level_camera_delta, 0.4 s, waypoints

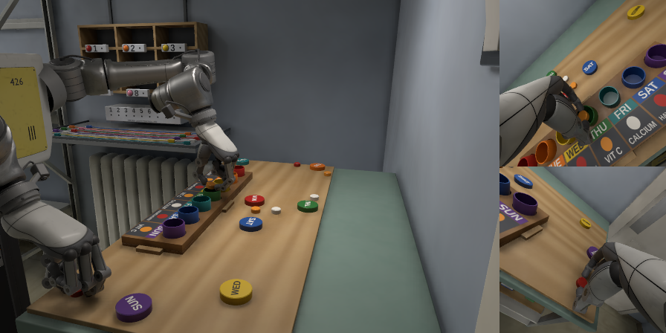R -258 335 476, 1 100 -1, 96 -1 -28, 11, tips 17 31 122, 18 70 123, 7 47 80, -11 44 71. L -92 289 824, -24 97 10, -89 -26 38, 10, tips 17 -32 122, 18 -69 123, 7 -47 74, -11 -44 66. Base. Camera 1208, 0 28 96, 100 0 0

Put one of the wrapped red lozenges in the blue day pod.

R499502501500500500494t500503500i500497499m500501500r500500500 L501492500500501500503t500502500i500497500m500500500r500501500 B500500500
